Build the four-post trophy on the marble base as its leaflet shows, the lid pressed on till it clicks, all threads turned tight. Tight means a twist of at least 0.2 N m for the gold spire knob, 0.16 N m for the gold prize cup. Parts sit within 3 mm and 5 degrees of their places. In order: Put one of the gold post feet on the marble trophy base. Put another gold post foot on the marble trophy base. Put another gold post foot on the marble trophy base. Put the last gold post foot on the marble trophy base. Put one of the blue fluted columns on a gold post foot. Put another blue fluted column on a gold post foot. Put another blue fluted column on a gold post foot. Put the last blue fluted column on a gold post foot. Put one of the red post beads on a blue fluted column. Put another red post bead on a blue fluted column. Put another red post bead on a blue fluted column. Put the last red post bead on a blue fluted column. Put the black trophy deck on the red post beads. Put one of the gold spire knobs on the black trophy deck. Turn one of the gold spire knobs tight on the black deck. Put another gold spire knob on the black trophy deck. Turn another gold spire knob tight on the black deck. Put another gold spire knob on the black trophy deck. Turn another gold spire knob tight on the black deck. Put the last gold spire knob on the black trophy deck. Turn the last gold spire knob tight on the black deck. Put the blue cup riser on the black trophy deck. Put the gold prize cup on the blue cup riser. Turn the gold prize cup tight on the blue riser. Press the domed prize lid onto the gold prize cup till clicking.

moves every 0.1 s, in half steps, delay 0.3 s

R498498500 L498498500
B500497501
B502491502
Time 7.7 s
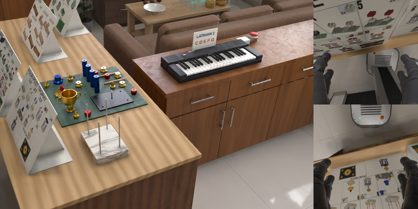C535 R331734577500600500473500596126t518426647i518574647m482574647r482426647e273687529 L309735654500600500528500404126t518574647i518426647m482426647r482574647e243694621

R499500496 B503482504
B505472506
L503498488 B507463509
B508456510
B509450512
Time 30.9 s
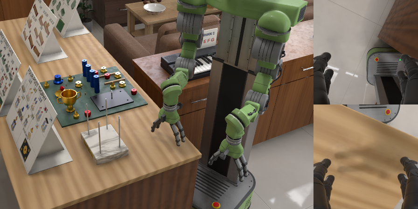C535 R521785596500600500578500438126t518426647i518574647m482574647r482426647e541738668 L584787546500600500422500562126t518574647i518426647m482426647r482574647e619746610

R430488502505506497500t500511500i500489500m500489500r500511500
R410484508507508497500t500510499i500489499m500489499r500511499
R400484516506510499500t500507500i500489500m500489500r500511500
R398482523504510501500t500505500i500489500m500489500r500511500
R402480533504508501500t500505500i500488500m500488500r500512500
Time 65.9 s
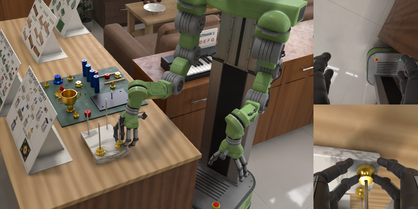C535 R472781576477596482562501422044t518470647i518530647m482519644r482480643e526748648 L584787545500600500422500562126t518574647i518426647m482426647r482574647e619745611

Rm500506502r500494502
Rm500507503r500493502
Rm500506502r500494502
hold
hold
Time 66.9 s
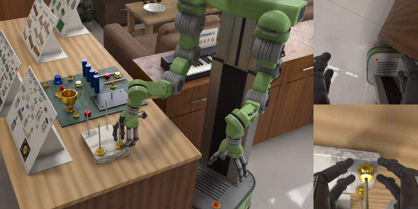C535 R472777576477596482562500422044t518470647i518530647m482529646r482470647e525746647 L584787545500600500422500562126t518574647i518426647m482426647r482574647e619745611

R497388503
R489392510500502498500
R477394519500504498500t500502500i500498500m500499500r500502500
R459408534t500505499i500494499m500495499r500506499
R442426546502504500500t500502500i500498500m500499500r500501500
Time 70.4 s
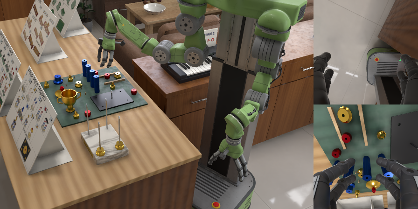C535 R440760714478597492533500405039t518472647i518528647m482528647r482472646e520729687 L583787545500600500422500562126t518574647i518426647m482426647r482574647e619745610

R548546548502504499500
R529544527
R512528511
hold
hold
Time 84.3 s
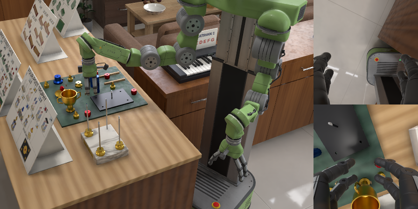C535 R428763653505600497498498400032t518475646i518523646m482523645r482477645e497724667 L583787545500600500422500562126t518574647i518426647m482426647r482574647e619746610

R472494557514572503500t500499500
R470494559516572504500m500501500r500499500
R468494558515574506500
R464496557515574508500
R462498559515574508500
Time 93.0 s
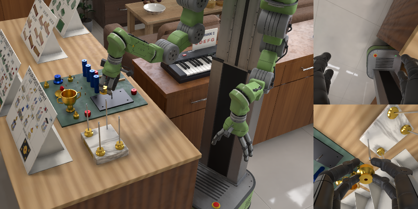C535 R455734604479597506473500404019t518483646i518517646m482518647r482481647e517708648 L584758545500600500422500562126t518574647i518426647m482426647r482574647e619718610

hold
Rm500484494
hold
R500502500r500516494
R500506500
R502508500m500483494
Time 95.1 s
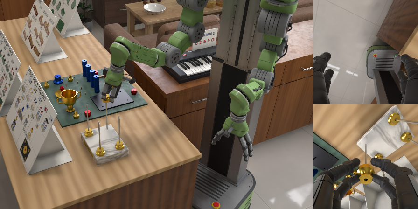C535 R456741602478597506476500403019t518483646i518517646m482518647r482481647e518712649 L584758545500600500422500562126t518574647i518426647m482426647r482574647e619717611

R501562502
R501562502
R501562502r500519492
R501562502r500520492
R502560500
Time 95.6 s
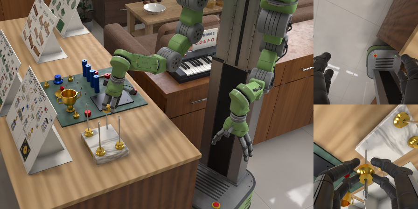C535 R456757602479598506476501403019t518483647i518517646m482518647r482481647e521720652 L584758545500600500422500562126t518574647i518426647m482426647r482574647e619717611

R502560500
R501554502
R501544502r500520492
R501530502
R502520500t500497500i500503500m500483492r500517492
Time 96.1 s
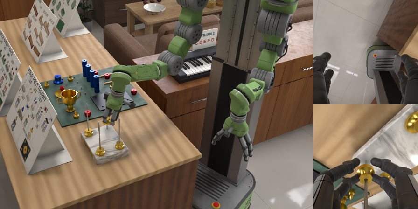C535 R456775602479598507476501403019t518483646i518517646m482518647r482481647e523724653 L584758545500600500422500562126t518574647i518426647m482426647r482574647e619717611

Rt500491500i500509500m500490493r500511493
Rt500488500i500512500m500495494r500505494
R501498502m500497496r500503496
Rm500499497r500501497
Rm500500499r500500499
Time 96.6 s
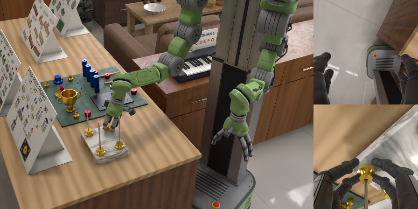C535 R456781602478597506476501403029t518477647i518522647m482519645r482481645e523725654 L584758545500600500422500562126t518574647i518426647m482426647r482574647e619717611

Rm500502500r500498500
Rm500504501r500496502
Rm500505502r500495502
Rm500507503r500493503
Rm500506503r500493502
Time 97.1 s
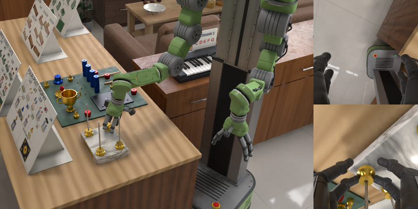C535 R456781602478597506476501403044t518470647i518530647m482521643r482479643e523725654 L584758546500600500422500562126t518574647i518426647m482426647r482574647e619717611

hold
Rr500497501
R501494502m500501500
R501470502
R502442500
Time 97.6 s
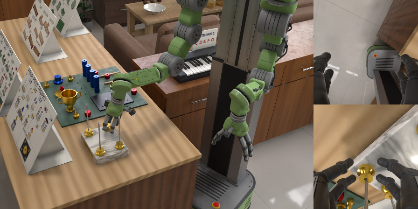C535 R456781602478597506476501403044t518470647i518530647m482529647r482471646e523725654 L584758545500600500422500562126t518574647i518426647m482426647r482574647e619717611

R500414500
R500400502
R495394503
R486394507502502500500t500502500i500498500m500498500r500502500
R468404515502504500500t500504499i500494499m500494499r500506499
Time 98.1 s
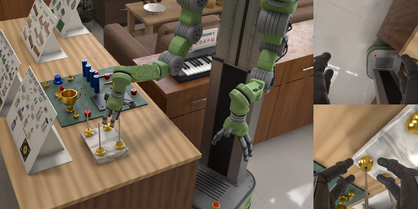C535 R456767602478597505476500403044t518470647i518530647m482530647r482470647e522722653 L584758545500600500422500562126t518574647i518426647m482426647r482574647e619717611

R445418524t500502500i500499500m500499500r500502500
R424444534502504500500
R410470541
R406492544501504502500i500501500
R405506546501506502500
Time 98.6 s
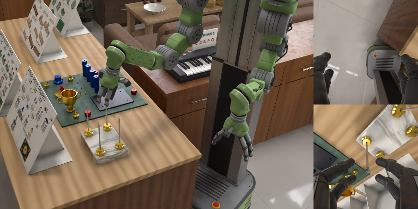C535 R447742606478597506474500403038t518473646i518527646m482527646r482473646e512711648 L584758545500600500422500562126t518574647i518426647m482426647r482574647e619717611

R409512549
R412514553499504504500
R416514561501504506500
R422512568501504506500
R429512576501506504500
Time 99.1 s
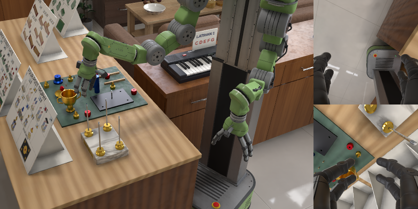C535 R421742618478597509470502405040t518472646i518528646m482528646r482472647e496707649 L584758545500600500422500562126t518574647i518426647m482426647r482574647e619717611

R434512581501506504500
R441512587499504504500
R448512591499504504500
R457510595501504506500
R465510599501504506500
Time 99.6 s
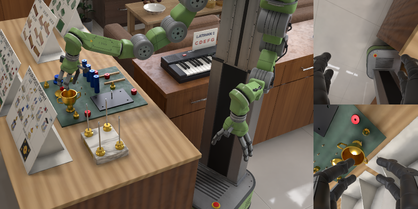C535 R400746638476597511465502406040t518472646i518528646m482528646r482472647e485703657 L584758546500600500422500562126t518574647i518426647m482426647r482574647e619717611

R476510601501506504500
R486508604501506504500
R496510606501504504500
R502510605501504502500
R511508603501506502500
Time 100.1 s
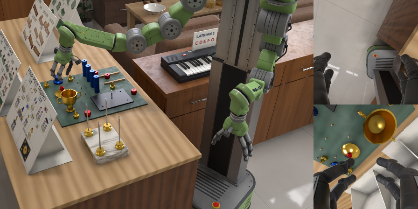C535 R389749665474596512461501408040t518472646i518528646m482528646r482472647e481703669 L583758546500600500422500562126t518574647i518426647m482426647r482574647e619717611

R517510603501506502500
R523510604501504504500
R527508603501504504500
R532510602501506502500
R534510600501506502500
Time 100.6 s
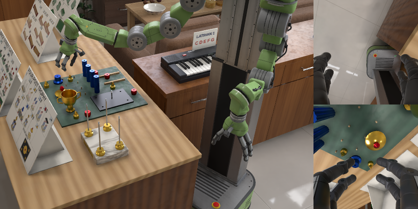C535 R391753694472595514457500410040t518472646i518528646m482528646r482472647e485707681 L583758546500600500422500562126t518574647i518426647m482426647r482574647e619717611

R537510597501504502500
R538508593501504502500
R533506578501504502500
R526504555
R516502528502502500500
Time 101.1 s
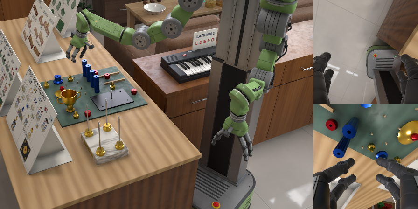C535 R399756722471594515453500412040t518472646i518528646m482528646r482472647e491710692 L583758546500600500422500562126t518574647i518426647m482426647r482574647e619717610

hold
hold
hold
hold
R502496500
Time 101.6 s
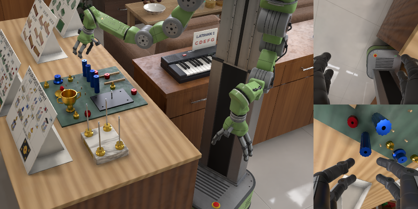C535 R404757732470594517452500412040t518472646i518528646m482528646r482472647e493711694 L584758546500600500422500562126t518574647i518426647m482426647r482574647e619717610

hold
hold
hold
R502518500
R502538500t500502500i500498500m500498500r500502500
R502544500t500503499i500495499m500495499r500505499
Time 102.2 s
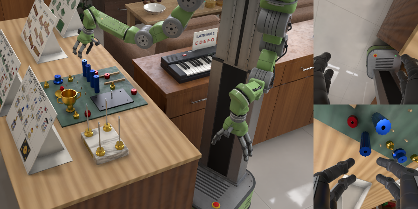C535 R403757732470594517452500413040t518472646i518528646m482528646r482472647e493711694 L583758546500600500422500562126t518574647i518426647m482426647r482574647e619717610

R502540500t500501500i500498500m500498500r500501500
R504532501t500504499i500495499m500495499r500506499
R504522501t500499501i500501501m500501501r500499501
R504510499
hold
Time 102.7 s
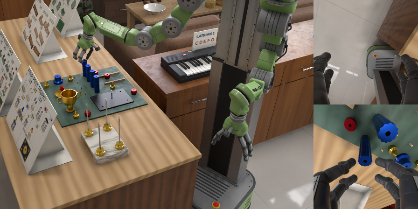C535 R403767732470594517452500413035t518474646i518525646m482525646r482475646e494713694 L583758546500600500422500562126t518574647i518426647m482426647r482574647e619717610

R502498500i500501500m500501500r500498500
Rt500503500i500497500m500497500r500504500
Rt500506500i500495500m500494500r500506500
Ri500495500
Rt500506500i500495500m500494500r500506500
Rt500506500i500495500m500494500r500506500
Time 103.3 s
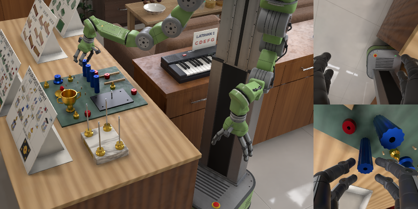C535 R403769732470594517452500413033t518475647i518525647m482525647r482476647e494713694 L583758546500600500422500562126t518574647i518426647m482426647r482574647e619717610

Rt500501500i500498500m500494500r500506500
Ri500499500m500494500r500506500
Rm500494499r500506499
Rm500494499r500506499
Rm500495499r500506499
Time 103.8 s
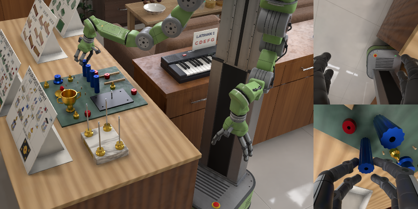C535 R403769732470594517452500413024t518481647i518521647m482516647r482485647e494713694 L583758546500600500422500562126t518574647i518426647m482426647r482574647e619717610

Rm500496500r500505500
Rm500496500r500504500
Rr500504500
Rt500502499i500497499m500499500r500501500
Rt500508497i500489496m500493496r500508496
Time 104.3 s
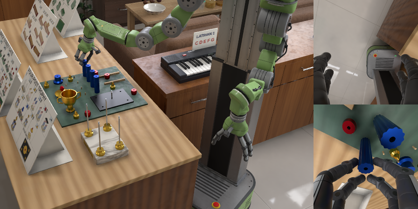C535 R403769732470594517452500413025t518480647i518521647m482508646r482493646e494713694 L583758546500600500422500562126t518574647i518426647m482426647r482574647e619717610

Rt500513495i500482493m500486493r500515492
Rt500515494i500478491m500481490r500519489
Ri500479492m500482491r500518490
hold
Rm500483491
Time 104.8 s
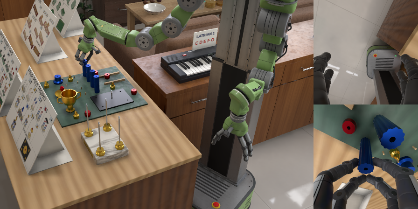C535 R403769732470594517452500413021t518482646i518519646m482506645r482495646e494713694 L583758546500600500422500562126t518574647i518426647m482426647r482574647e619717610

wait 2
R502476500
R503454497500498500500
R503440478499490498500
R502438455499484496500
R502442431499480496500
R504448411499478496500 L502500499
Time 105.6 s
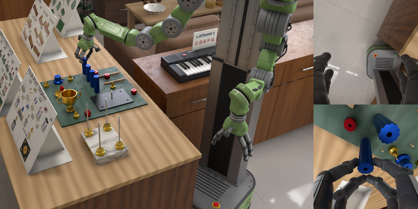C535 R403763731470594516453500412021t518482646i518518646m482506645r482495646e494712694 L583758546500600500422500562126t518574647i518426647m482426647r482574647e619717610

R506452403499478496500
R507454401499480496500
R509454401499480496500
R509454401499478496500
R511456402499478496500
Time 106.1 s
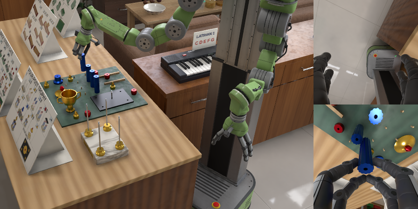C535 R404749710470595510470501404021t518482646i518518646m482506645r482495646e494712685 L583758545500600500422500562126t518574647i518426647m482426647r482574647e619717610

R511456402499478496500
R513458400499478496500
R515460399499478496500
R517462399499478498500
R519462400497476497500
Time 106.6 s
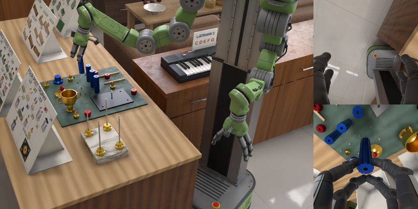C535 R406737683472596505490502401021t518482646i518518646m482506645r482495646e494709676 L583758545500600500422500562126t518574647i518426647m482426647r482574647e619717610

R521464400497476497500
R521466400498476500500
R525468401498476500500
R527468402498478500500
R527470402498476500500
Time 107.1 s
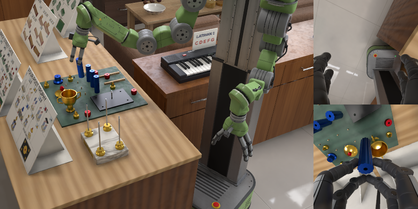C535 R411727655474596497512501401021t518482646i518518646m482506645r482495646e493704666 L583758545500600500422500562126t518574647i518426647m482426647r482574647e619717610

R529472400498476500500
R531474401498476501500
R533478401498476501500
R537478402496476501500
R539480402496476501500
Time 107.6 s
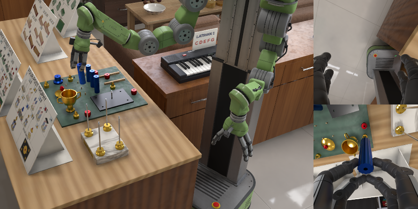C535 R418719627475596491534500406021t518482646i518518646m482506645r482495646e494700655 L583758545500600500422500562126t518574647i518426647m482426647r482574647e619717610

R539484402498474501500
R541484403498474501500
R545488406497476503500
R545490406497476503500
R547492406497476503500
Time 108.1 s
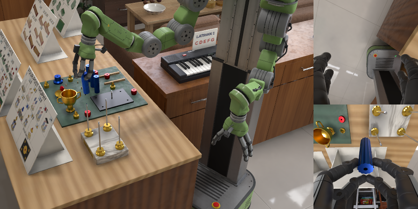C535 R427715599477596484555499417021t518482646i518518646m482506645r482495646e496696643 L584758545500600500422500562126t518574647i518426647m482426647r482574647e619717610

R547492406497474505500
R548496407495476505500
R545502412495478505500
R534516434497482503500
R521526462498488501500
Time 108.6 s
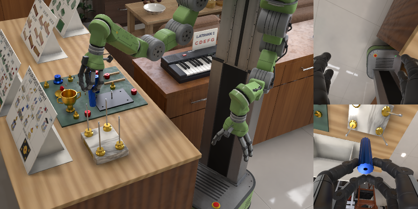C535 R440713572478595477573500432021t518482646i518518646m482506645r482495646e500695631 L584758545500600500422500562126t518574647i518426647m482426647r482574647e619717611

R509518486
R504504499
hold
hold
hold
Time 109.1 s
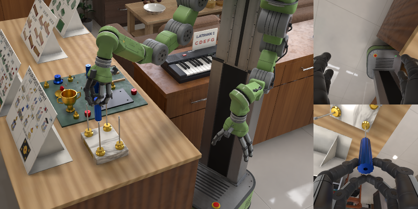C535 R446717558479594473580501440021t518482646i518518646m482506645r482495646e503696627 L584759545500600500422500562126t518574647i518426647m482426647r482574647e619717611

hold
R500500502
R499500504
hold
hold
hold
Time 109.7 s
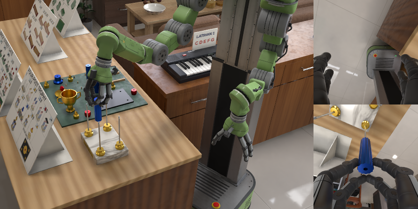C535 R446717559479594473580500440021t518482646i518518646m482506645r482495646e503696627 L584758545500600500422500562126t518574647i518426647m482426647r482574647e619717611

hold
R503502503
R503508503
R502510500
R502510500
R501508502
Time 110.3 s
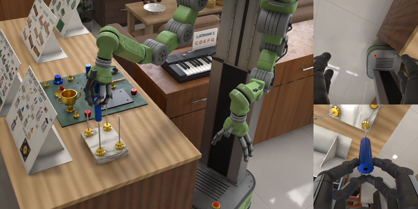C535 R446718559479594473580500440021t518482646i518518646m482506645r482495646e503697628 L584758545500600500422500562126t518574647i518426647m482426647r482574647e619717611

R501510502
R501510502
R501508502
hold
R501500502
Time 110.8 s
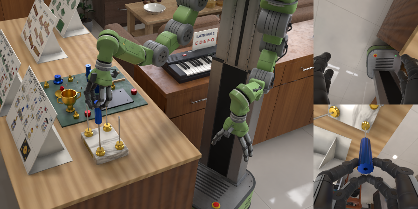C535 R446722559479594473580500440021t518482646i518518646m482506645r482495646e503699628 L584758545500600500422500562126t518574647i518426647m482426647r482574647e619717611

hold
hold
R501520502
R501546502
R501560502
R502560500
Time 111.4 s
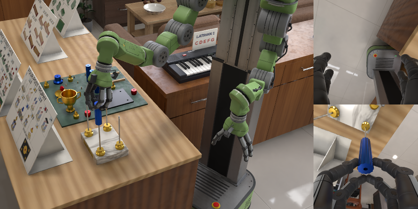C535 R446724559479594473580500440021t518482646i518518646m482506645r482495646e504700629 L584758545500600500422500562126t518574647i518426647m482426647r482574647e619717611

R501562502
R501562502
R501562502
R501560502
R501554502
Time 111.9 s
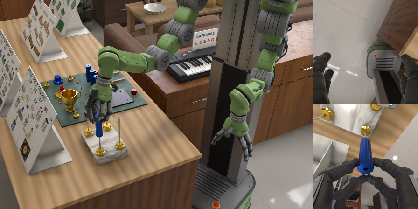C535 R446741559479594473580500440021t518482646i518518646m482506645r482495646e506707632 L584758545500600500422500562126t518574647i518426647m482426647r482574647e619717611

R501544502
R501532502
R501522502t500511496i500485495m500487494r500513493
R501510502t500504499i500495499m500495498r500505498
Rt500499500i500501500m500501500r500499500
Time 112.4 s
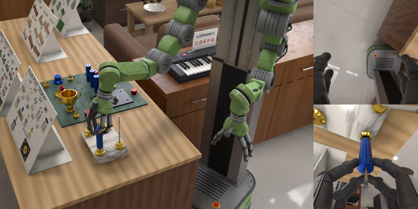C535 R446755559479594473580500440021t518482646i518518646m482506645r482495646e508711634 L584758545500600500422500562126t518574647i518426647m482426647r482574647e619717611

Rt500499500i500501500m500501500r500499500
Rt500498500i500501500m500502500r500498500
Rt500498500i500502500m500502500r500498500
Rt500494500i500506500m500507500r500493500
Rt500489500i500511500m500518501r500482501
Rt500490500i500510500m500519501r500479501
Rt500495500i500506500
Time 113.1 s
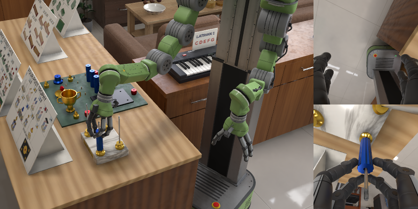C535 R446757559479594473580500440027t518479647i518521647m482509646r482492646e508712634 L584758545500600500422500562126t518574647i518426647m482426647r482574647e619717611

Rt500501500i500501500m500508500
Rt500502500
Rt500501500
hold
hold
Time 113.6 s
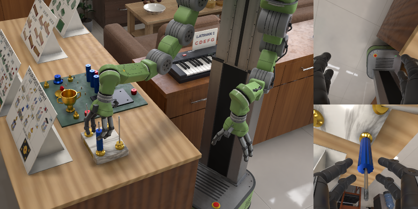C535 R446757559479594473580500440046t518470647i518531647m482529647r482471647e508712634 L584758545500600500422500562126t518574647i518426647m482426647r482574647e619717611

hold
R508470510
R514438520500502500500
R516416530502506500500
R513408542502508499500
R500420564503512497500
R484444585503518495500
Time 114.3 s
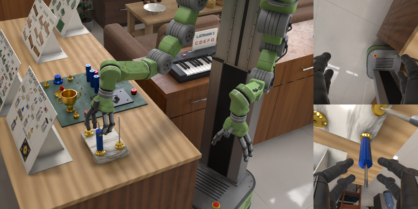C535 R448748562479594473580500439045t518470647i518531647m482530647r482470647e509711635 L584758545500600500422500562126t518574647i518426647m482426647r482574647e619717611

R469476596503522495500
R458500601503524497500
R456510603503524497500
R457510603503524497500
R459510603503526497500
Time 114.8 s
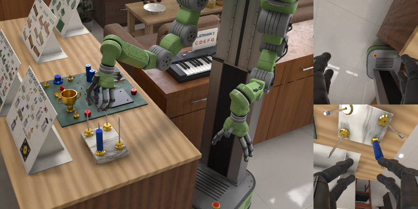C535 R444734582477595477569499428045t518470647i518531647m482530647r482470647e508711644 L584758545500600500422500562126t518574647i518426647m482426647r482574647e619717610

R461512604503526497500t500502500i500497500m500498500r500502500
R464510602504524499500t500505499i500494499m500494499r500507499
R466510603504524499500t500502500i500498500m500498500r500501500
R468510603502526499500
R469510606502526500500r500498500
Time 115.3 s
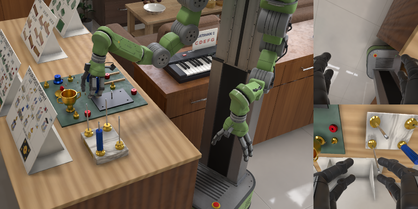C535 R432737610476596484551498414043t518471647i518529647m482529647r482471647e506714655 L584758545500600500422500562126t518574647i518426647m482426647r482574647e619717610

R471510606502526500500
R474510605502526500500
R475510605504526501500
R475510605504526501500
R477510606501526502500
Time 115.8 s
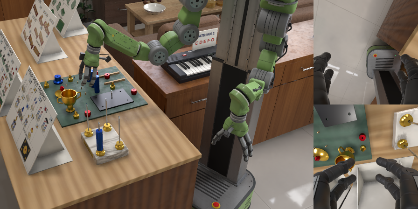C535 R423740639474596491529499404039t518472647i518528647m482527647r482472647e505716665 L584758545500600500422500562126t518574647i518426647m482426647r482574647e619717610

R481512607501526502500
R484510605501526502500
R485512607501528502500
R488512606501528504500
R488512606503526505500
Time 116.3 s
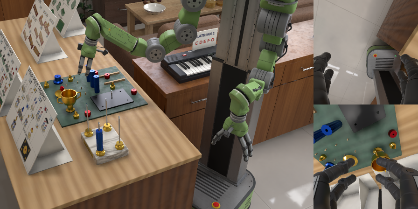C535 R417744669472596499504500400040t518472647i518528647m482527647r482472647e503717674 L584758545500600500422500562126t518574647i518426647m482426647r482574647e619717610

R490512606503526505500
R492514607501526504500
R492518605501526504500
R493524599501524506500
R496534571501518504500
